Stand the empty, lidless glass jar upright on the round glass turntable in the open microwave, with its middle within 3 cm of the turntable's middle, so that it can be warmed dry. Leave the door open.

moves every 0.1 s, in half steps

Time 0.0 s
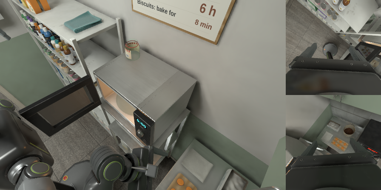C553 R515630269570571500491510401110e449629212 L299608434523596516596480481110e250599380

R497500497 L496500498
R498502507502496499500
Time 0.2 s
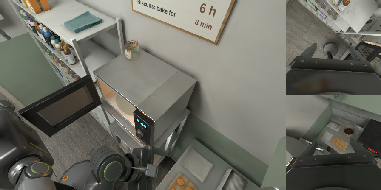C553 R515630269570571500491510401110e449629212 L299608434523596516596480481110e249599380

R499504520503492495500e522524510
R502506546504486489500e557570533
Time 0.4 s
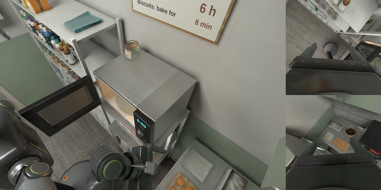C553 R515631272572569504495511401110e451631213 L299608434523596516596480481110e249599380

R507508573507480483500e573588554
R513508595508476482500
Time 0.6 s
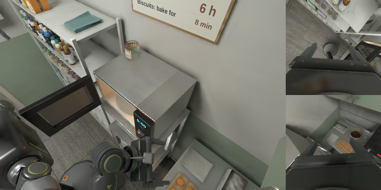C553 R516631279575565510502514401110e459641218 L299608434523596516596480481110e249599380

R510502607509474479500 L500500500
R506496614509476479500
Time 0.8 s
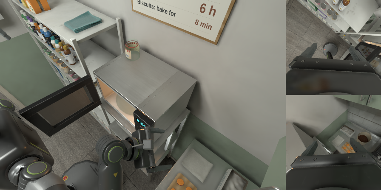C553 R519632294579557522515517403110e467650228 L300608435523596516596481481110e250599380

R502492612507478481500
R499488612508480482500
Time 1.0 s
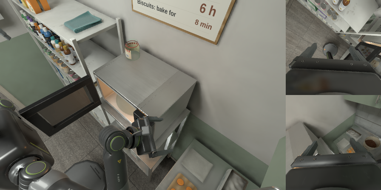C553 R519631306580551530524518405110e473658241 L299608435523596516596481481110e250599379

R496486612507482483500
R492484610505482485500
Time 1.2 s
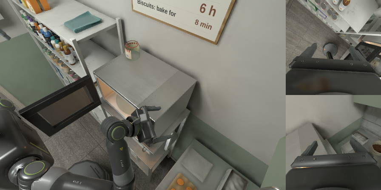C553 R519630319581546537532518407110e477664255 L299608434523596516596480481110e249599380

R488484608504484486500
R481482606504486489500
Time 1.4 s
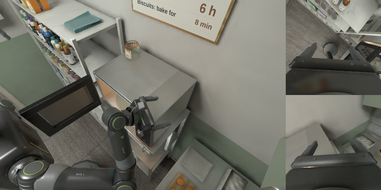C553 R518628331581542542538518409110e478668270 L299608435523596516596481481110e249599379

R477480605504486489500
R470478603502488490500
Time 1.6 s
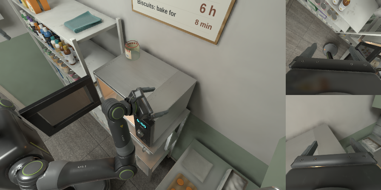C553 R515626343580538546543517411110e477670284 L299608435523596516596481481110e249599379

R464476599502490493500
R457476597500490494500
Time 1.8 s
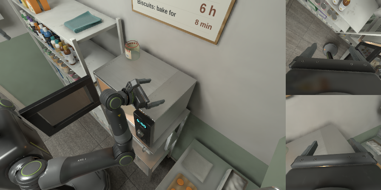C553 R511623354579536549547516413110e473671297 L299608435523596516596480481110e249599379

R455476594498490494500
R452476591496492498500
